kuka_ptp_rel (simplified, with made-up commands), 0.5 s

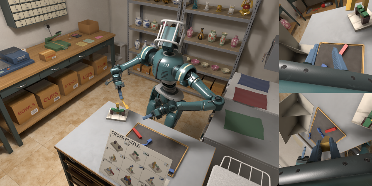R joints 60 28 -46 101 -104 82 84, 501 -25 257, 20 61 -77, -36 -69 -63, 21. L joints 46 79 -57 124 -104 29 -38, 475 228 219, 63 -55 -55, -77 -33 -55, 38. Torso joints 467. Base. Camera 1191 954 1177, -54 -60 -59, -76 65 3

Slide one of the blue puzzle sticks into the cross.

R: PTP_REL {A1 1.58, A2 1.24, A3 -5.22, A4 -1.10, A5 -2.57, A6 1.51, A7 -17.84}
R: GRIP(1.1)
L: PTP_REL {A1 -1.39, A2 3.17, A3 -0.17, A4 -11.05, A5 14.30, A6 5.48, A7 -16.32}
